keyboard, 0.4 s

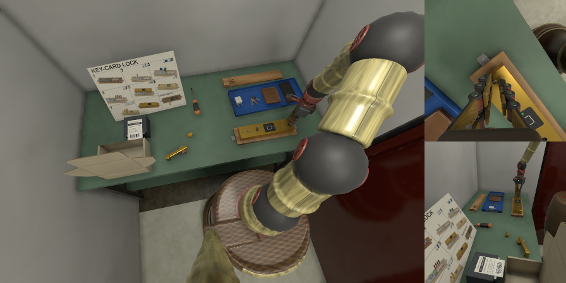R 422 863 476, 0 100 0, -42 0 -91, 13. Base. Camera 939, 0 92 39, 100 0 0

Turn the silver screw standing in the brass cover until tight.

> d1 s4 q44
